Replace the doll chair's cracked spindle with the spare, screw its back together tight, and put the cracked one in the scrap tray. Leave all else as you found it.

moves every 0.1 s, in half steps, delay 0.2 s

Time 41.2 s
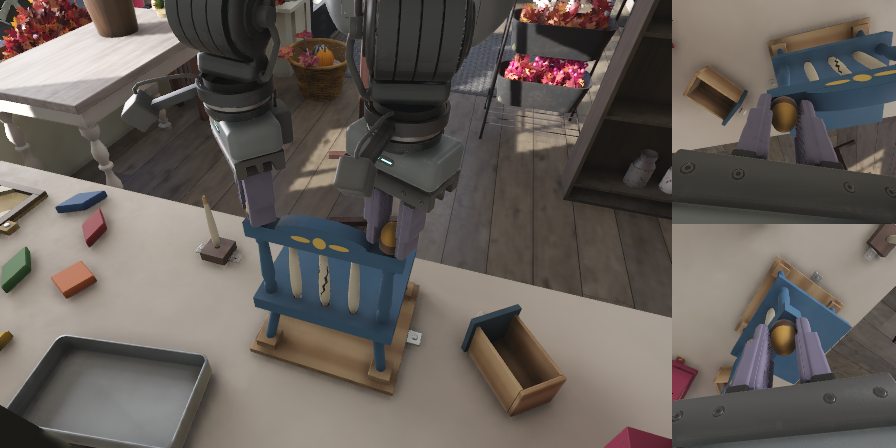C543 R477582343500600500439500579026e443482404 L514582329500600500414500550026e583492350

R500494500500398500500e502496502 L500494502500398502500
R500494500500436500500 L500494502500436500500
hold
hold
R502494500500500500500
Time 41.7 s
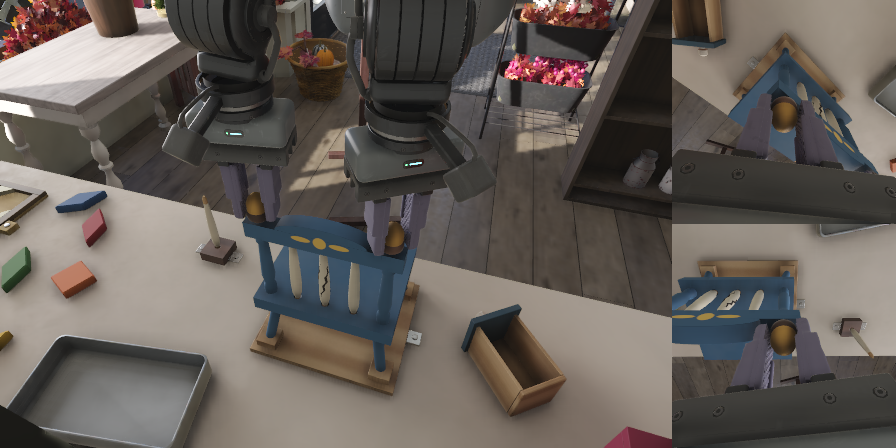C543 R477582343500600500401500511026e444482404 L515582329500600499404500472026e583493349

R502494500500492500500 L498494502502494502500e502492504
R502494500500454500500e494502500 L498494502502454502500e500486508
R502494500500414500500e496500502 L498494502500414500500
R502494500500394500500e500498502 L500494502500396500500e500498502
R500500500500390500500e498500500 L500500500500392500500e502500500
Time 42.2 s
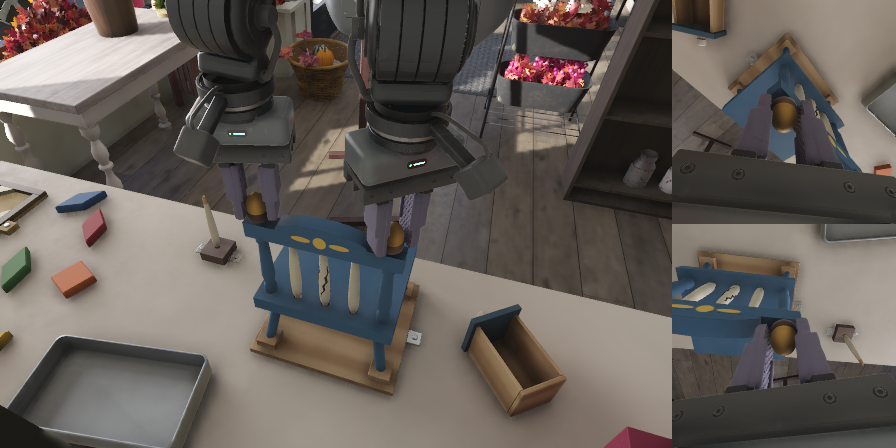C543 R477582343500600500401500487026e443482405 L514582329500600500414500450026e583492350

R500500500500390500500e500498502 L500500500500390500500e500498502
R500500500500390500500e500500500 L500500500500390500500e500500500
R500500502500390500500e500500500 L500500500500390500500e500498502
R500500500500390500500e500500500 L500500500502390500500e500498500
R500500500500390500500e502500500 L500500500502390500500e500498502
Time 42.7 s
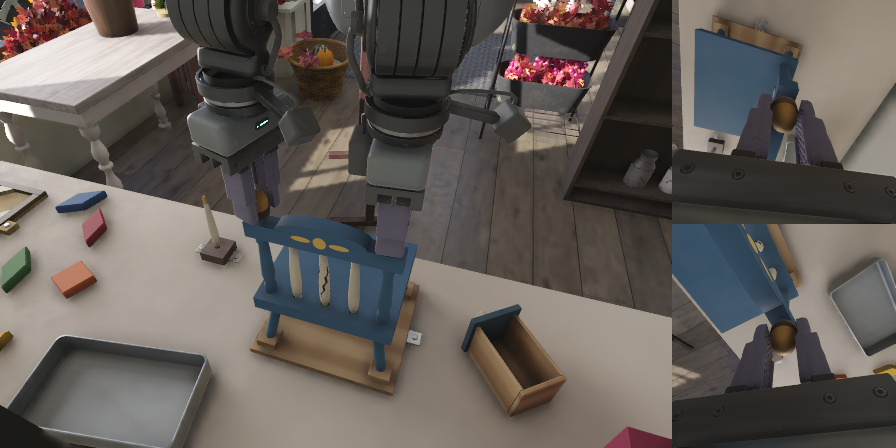C543 R477581343500600500460500408026e443481405 L514581330500600500498500400026e583492350

R500500500502390500500e504498500 L500500500500390500500e502500500
R500500500500390500500 L500500500500390500500
R500500500500398500500 L500500500500398500500e506516492
R500500500500436500500 L500500500500436500500
R500500500500478500500 L500498500500478500500
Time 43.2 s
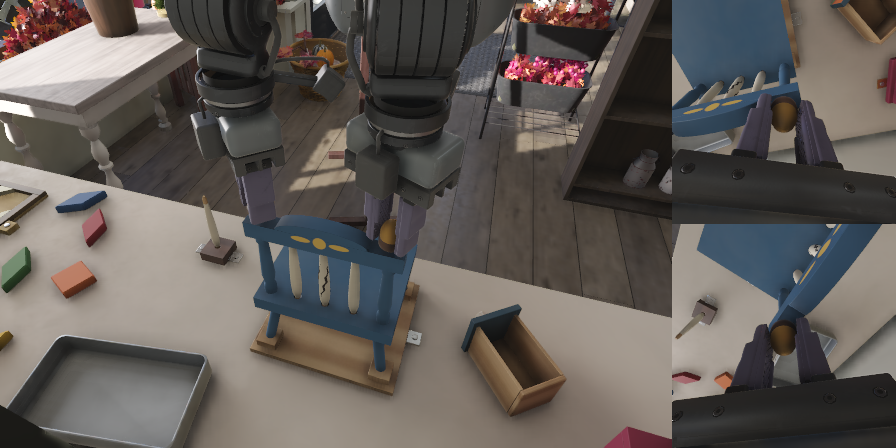C543 R477581342500600500559500419026e446479405 L514581330500600500585500447026e584494349

L500500500
hold
R500498500
R500496500 L500496500
R500492502 L500490502
R503484510 L503484510
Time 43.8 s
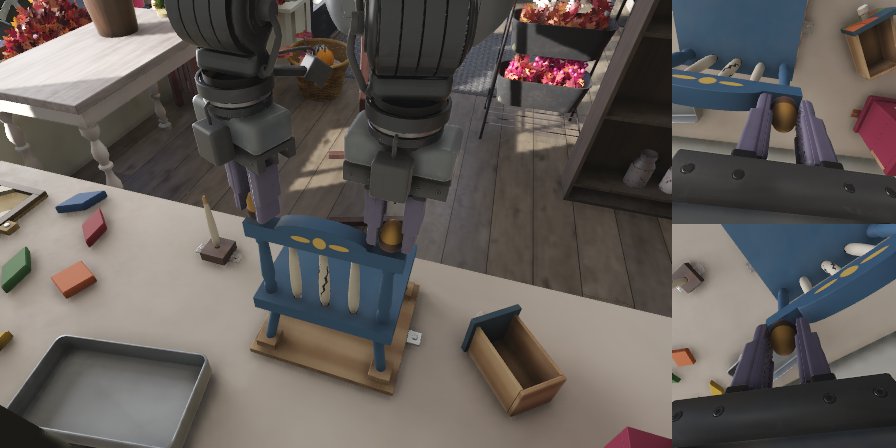C543 R477581342500600500573500431026e446478406 L514581330500600500593500464026e584494349

R507480522500504500500 L507480520500504500500e511476511
R516486543500512500500 L514484539500512500500e519466517
R523502565500520500500 L521494557500520500500e527474513
R524526575502528500500 L523516565500528500500e528492502
R524550573502534500500 L521534563500536500500e520506495
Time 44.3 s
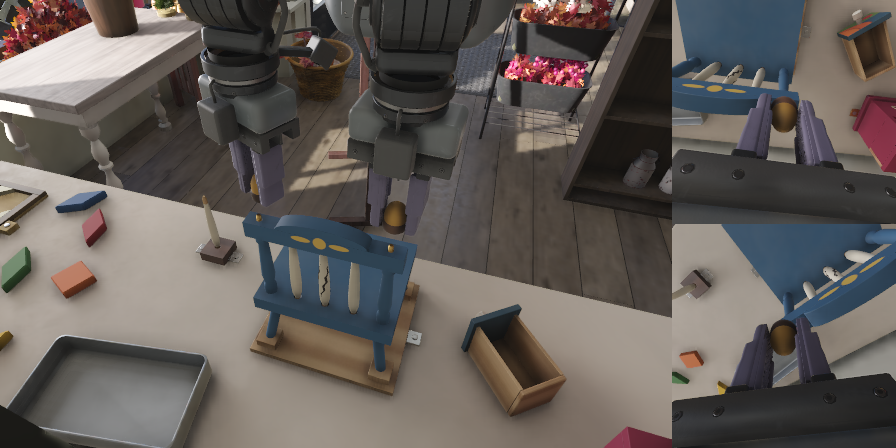C543 R480578349500600499568499427026e443475411 L517577336500600500591500458026e588488352

R523570565500536500500 L519552559502538500500e513520489
R521582557500536500500 L519562553502538500500e507534484
R516590545500538500500 L517570547500538500500
R510592530500536500500 L512570537500538500500
R505584518500532500500 L509574528500538500500
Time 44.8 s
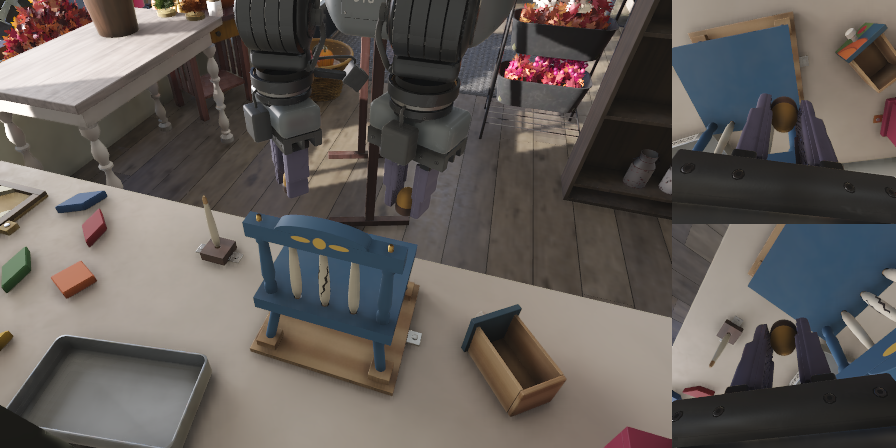C543 R486595367500600500541500409026e437485406 L522590352500600500572500430026e591494348

R503570510500526500500 L507576518500536500500
R502550502500514500500 L505570510500532500500e481532489
R500532500500506500500 L500560504500526500500
R500516500 L500542502500514500500
R500508500 L500526502500506500500
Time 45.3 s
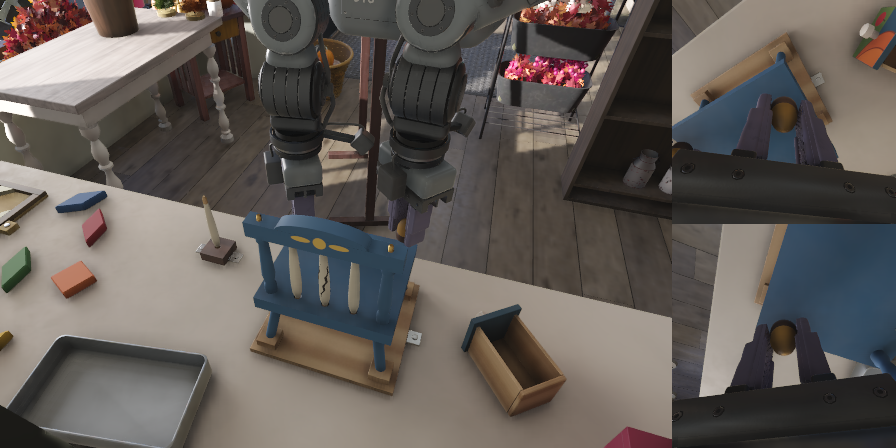C543 R487614371500600500519500402026e437497399 L524610358500600500545500411026e586504345

L500516500
L500508498
hold
L500502500
hold
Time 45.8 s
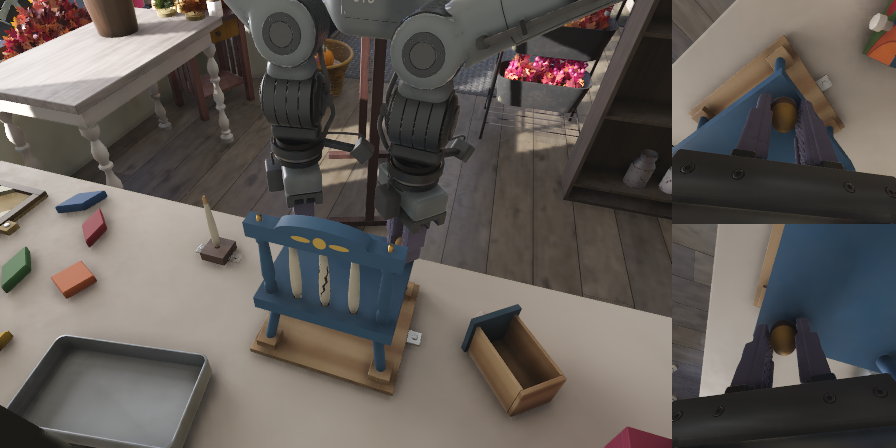C543 R487615371500600500519500402026e437497398 L524615358500600500541500409026e585506344

hold
R500502500500500500519 L500502500500500500518
hold
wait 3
R500500500
hold
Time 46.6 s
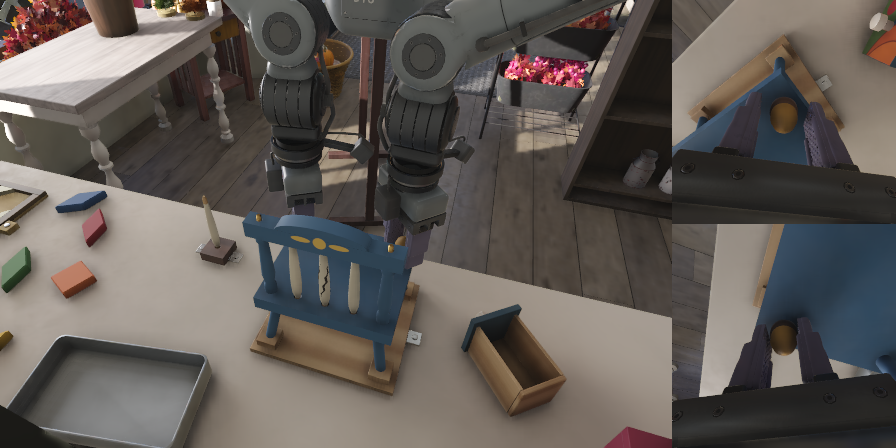C543 R487616371500600500519500402042e437497398 L524616358500600500541500409044e585507344

hold
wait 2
R500488500e500486506 L500486500
R500474500500500498503e497476512 L500470500500500502503
R502452496500502494500 L498448496498504506500
R502434492499504488500 L495432490497508512500
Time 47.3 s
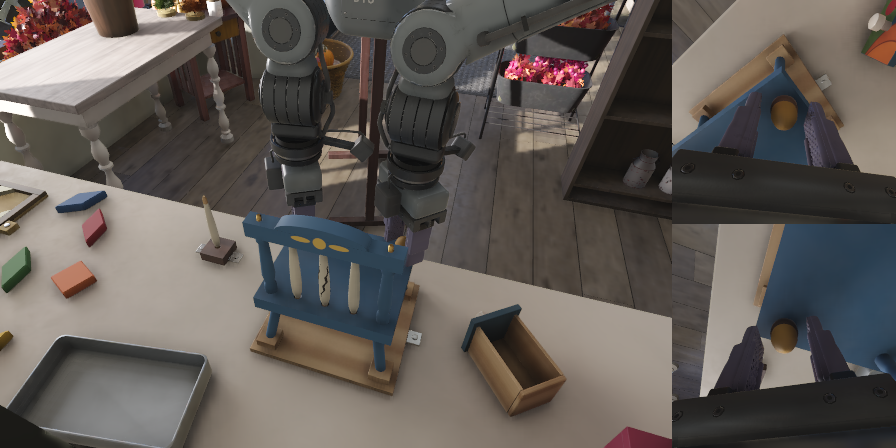C543 R487613371500600500519500402045e437495400 L524612358500600500541500409044e587505345

R499424486499506482500 L491424484497514518500e561462515
R499424480499508476500 L489426479497520524500e573466518
R499428472500512470500 L487432475496520528500
R498434466500514468500 L487440473498520528500
R494444462498514470500 L484446469498522528500
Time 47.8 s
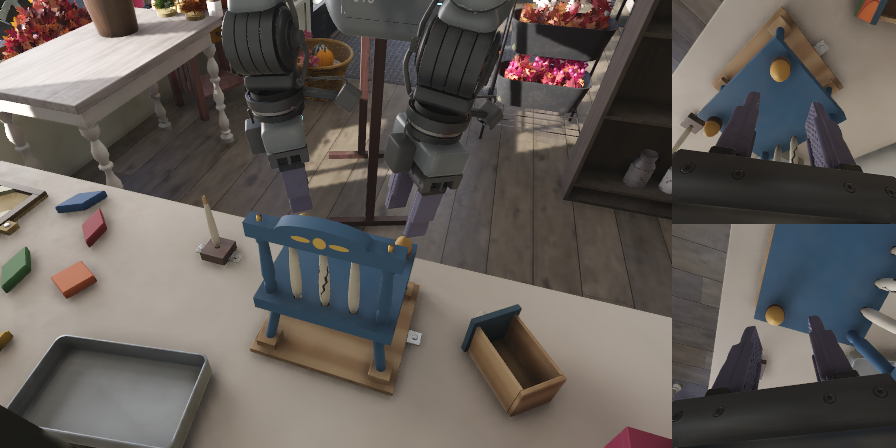C543 R487593366519598499511496401048e425489412 L522593353481598498527504404047e604496349

R494452458498514470500 L484450467498522528500
R494460458498516470500 L484458467498520530500
R492466458498516470500 L482464467500520530500
R492474458498516470500 L482470467500522530500e543522510
R492480458496518470500 L480476465500522530500
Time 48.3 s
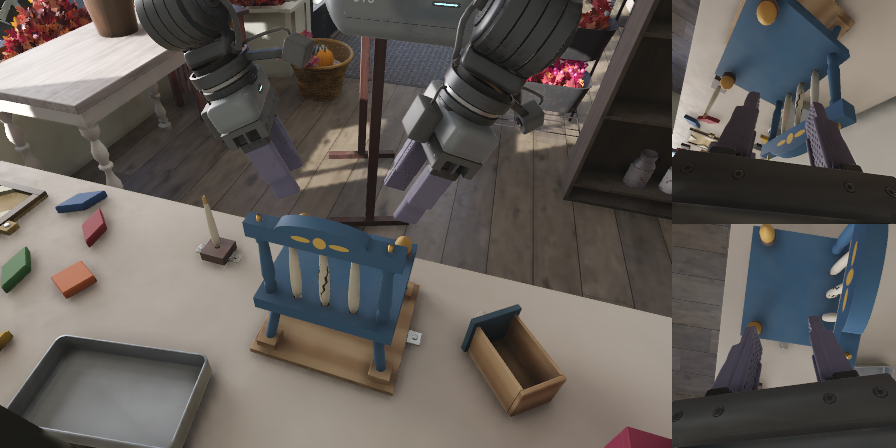C543 R485580355546589493496494400048e413495422 L517580345455589503506506400047e621500352

R492488462496518470500 L482482465500520530500
R492492464498516470500 L482490467499520528500
R494498468498516470500 L482498471499520528500
R497504472499516472500 L483504473502522530500
R499512478499514472500 L483512479502522530500
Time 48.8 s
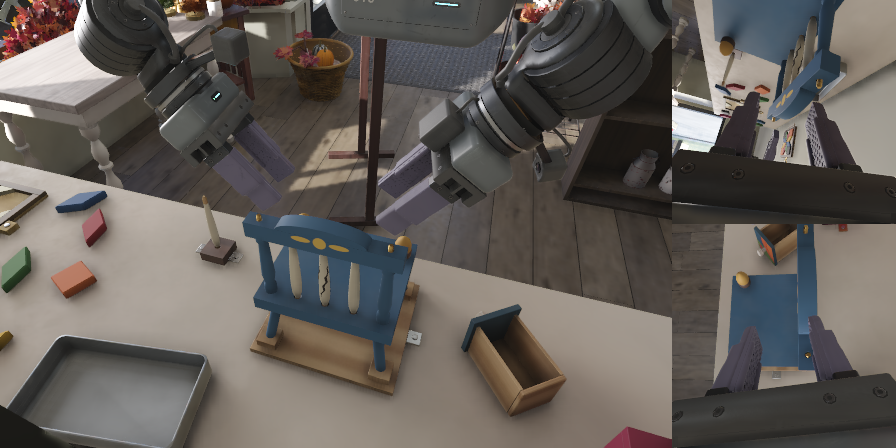C543 R483577345567572482478496403048e404506426 L512576335434574514484505401047e628508352

R499518480497514474500 L485518485501518526500
R501524486499510482500 L488526493501514520500
R504528492499506488500 L488530497499510514500
R508530496e502516494 L490532499498506508500
R506528498 L494532502e492510494
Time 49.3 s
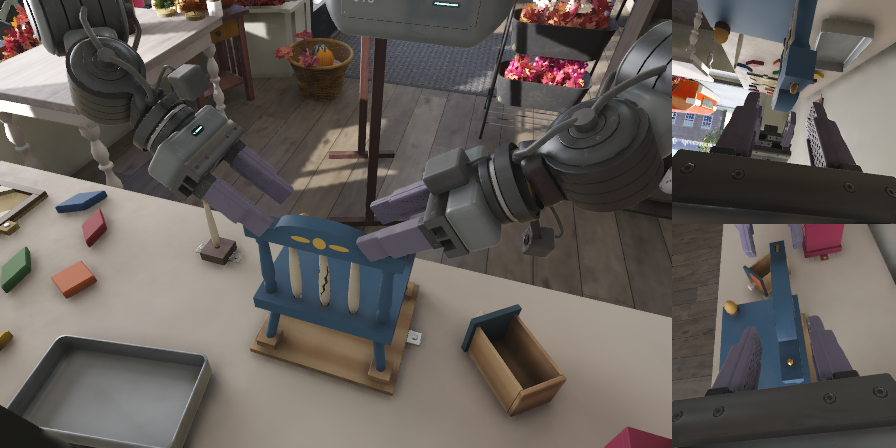C543 R484582340577558474468500405048e401518428 L508582332423558526468500405047e628518350

R504520498 L496524502
R502514498 L496514500
hold
hold
R500500500500500500460 L500500500500500500460
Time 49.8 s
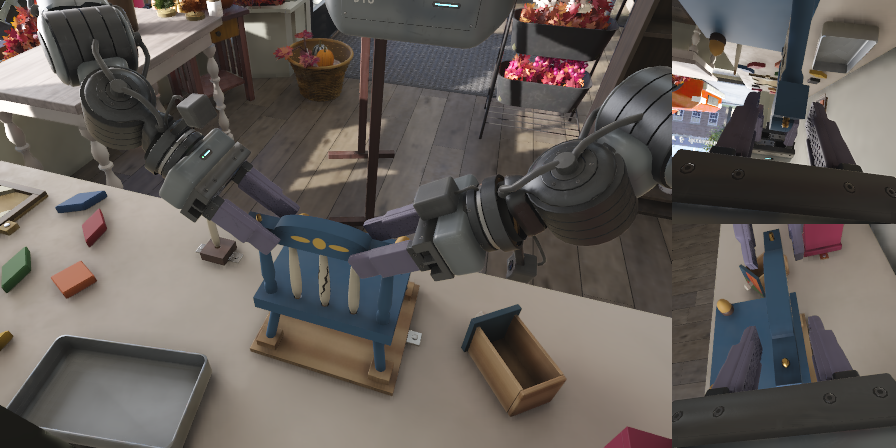C543 R485587340577557473467500405048e402520426 L507587332422557527467500406047e626521349

R500500500500500500460 L500500500500500500460
R500500500500500500460 L500500500500500500460
R500498500500500500460
R500500500500500500469
L500500500500500500461
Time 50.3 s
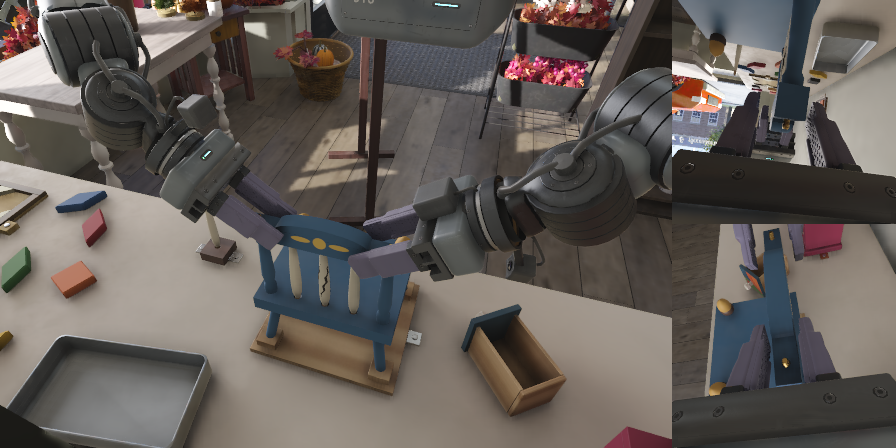C543 R485587340577557473467500406025e402520426 L507587332422557527467500406039e626521349

hold
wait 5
R500496500 L500494500
R500492500 L500488500
R500490500 L500482500
R500490500 L500476500
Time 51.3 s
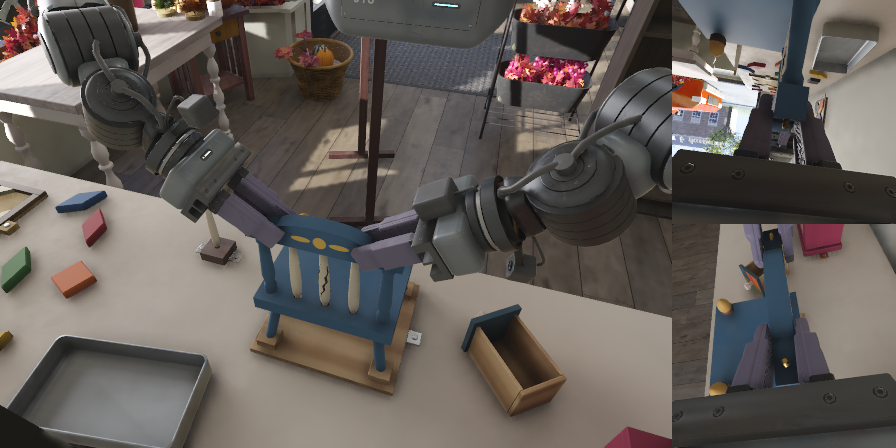C543 R485587340577558473467500406024e402519426 L507587332422557527467500406024e626521349

L500476500
L500476500500500500500
hold
hold
R498496500 L500472500
R498492500 L500466500
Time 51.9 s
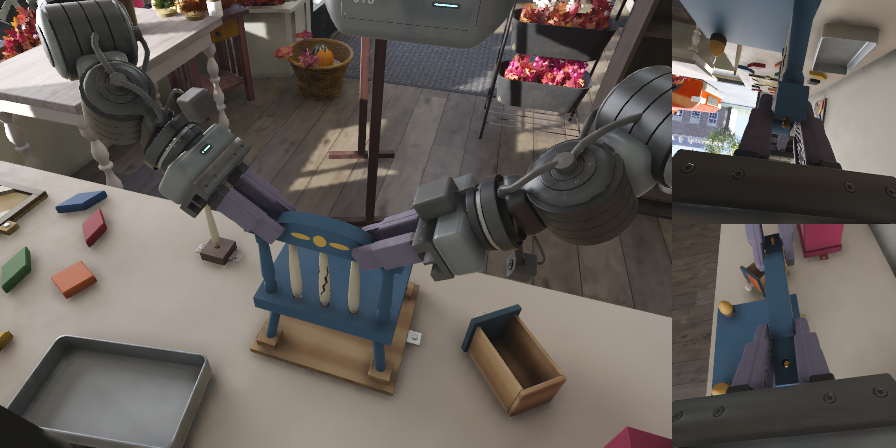C543 R485586340577558473467500406024e402519427 L507587332423557527467500406024e626520349

R498488500 L500462500
R498490500 L500460500
R498494500
hold
hold
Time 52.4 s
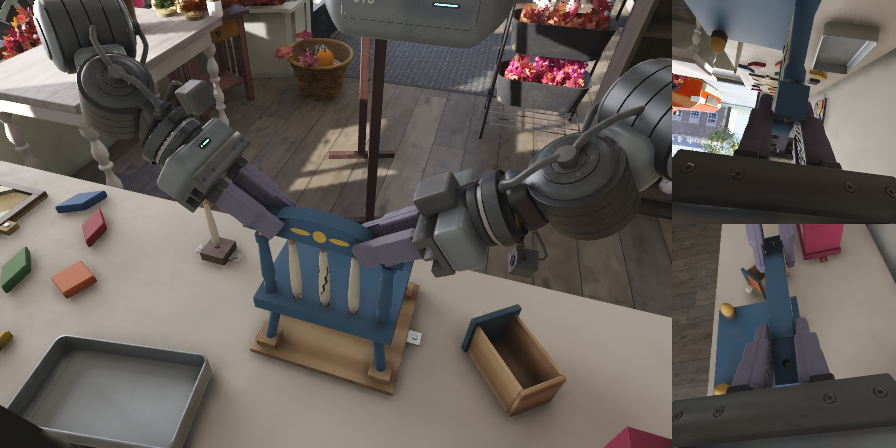C543 R485584340577557473467500406024e401518427 L507586332423558527467501406024e626520349

R498498500 L500468500
L500466500
R498496500 L500464500
L500464500
L500466500
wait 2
R498492500 L500462500
R498486500 L500454500
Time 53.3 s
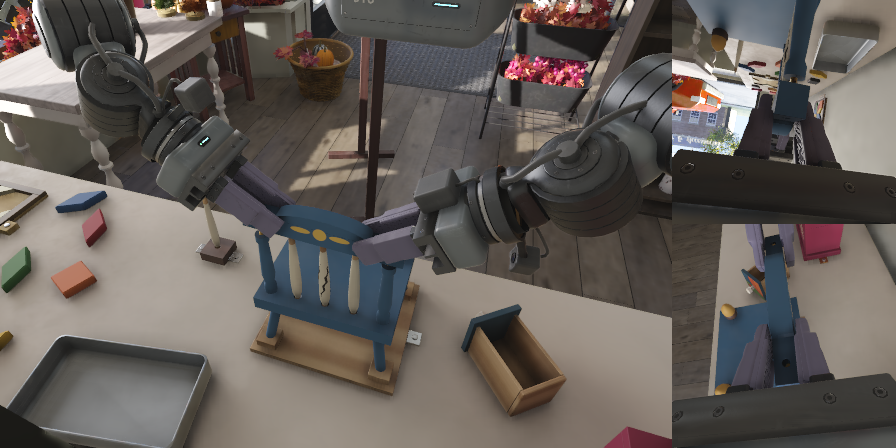C543 R485583340577557473467500406024e401518427 L507585332423558527467501406024e626520349

R498478500 L500448500
R498474500 L500444500
R498470500 L500444500
R498470500 L504434498
R500476498 L506452496
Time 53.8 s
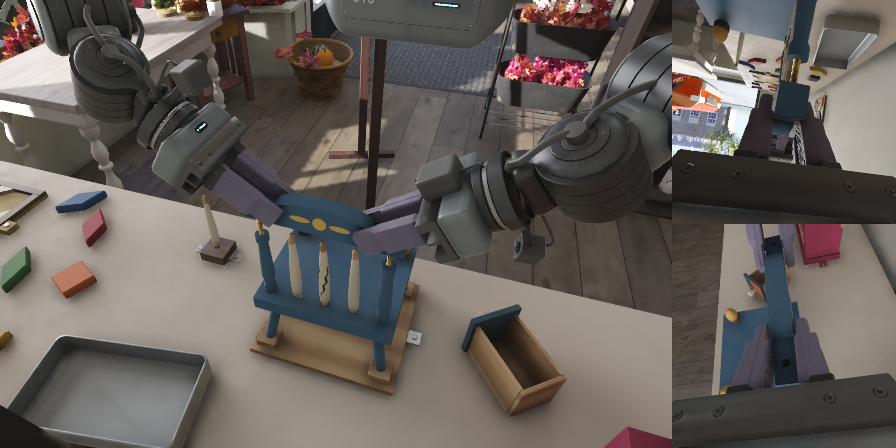C543 R485577340577557473467500405024e401516429 L507578332423557527467501406024e628517350

R500486500 L506486498
L504496500
hold
hold
R498500508 L506502506
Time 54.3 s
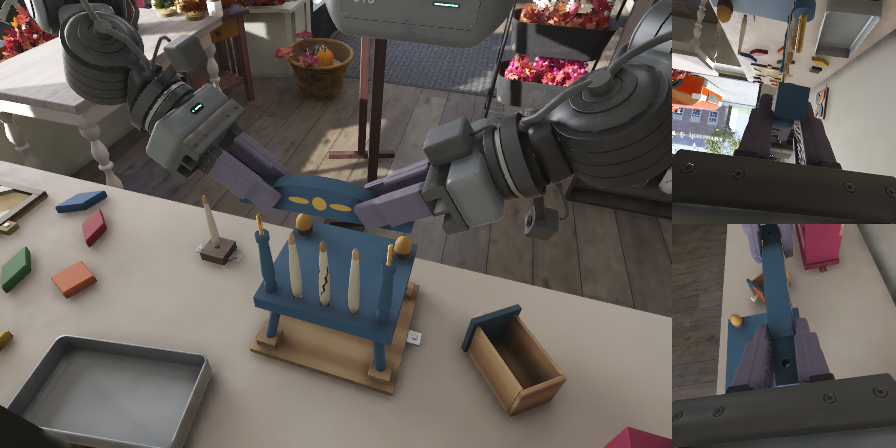C543 R485574340577557473467500406024e401514429 L507572332422557527467500406024e629515351

R503502520 L509504518e512494507
R510506538 L516508535
R515514549 L521516547
R515532549 L521534547
R510552542 L516554539
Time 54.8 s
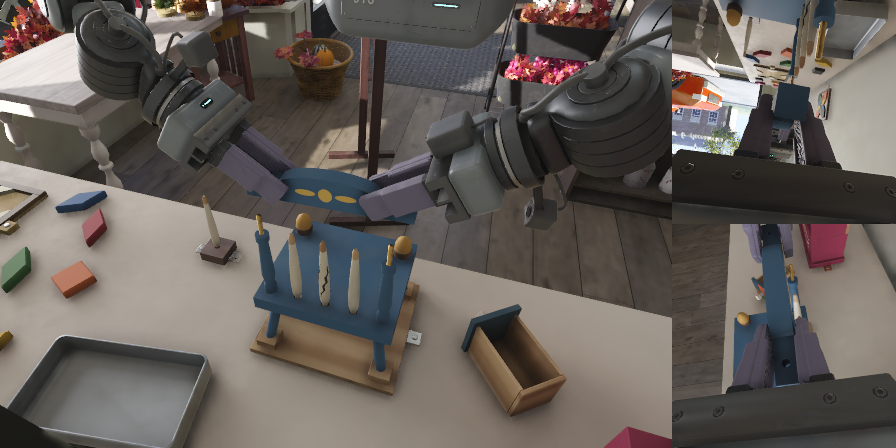C543 R487575347577557473467500406024e399515433 L510573339422557527467500406024e633515353

R505574528e498526498 L511574525
R503588516e503532486 L507590514
R500596506e505542480 L506598506
R498598502e505542478 L504600502
R498588502e509538477 L504590500
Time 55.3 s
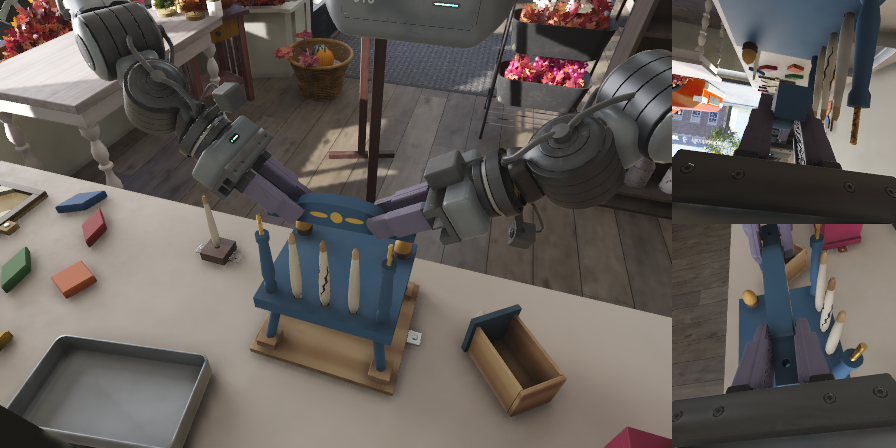C543 R490595353578557473467500406024e398524432 L512594345422557527467500406024e633524352

R498572502 L502574500
R498552500 L502554500
R498534502 L504534500
R498516500 L504518500
R498508500 L502510498
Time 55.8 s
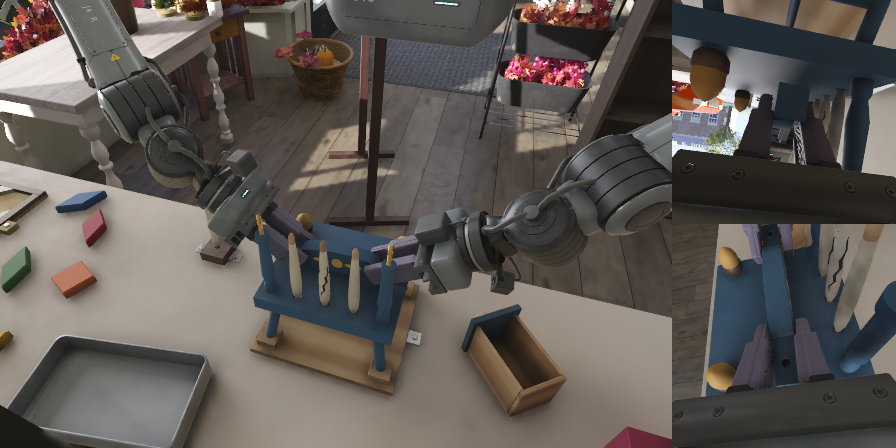C543 R490613353578557473467500406024e400532428 L512611346422557527467500406024e629532350

R498504500 L502506498
hold
hold
L504510500
R498502502500500500516 L498530502500500498516
R498500502500500500500 L498528502
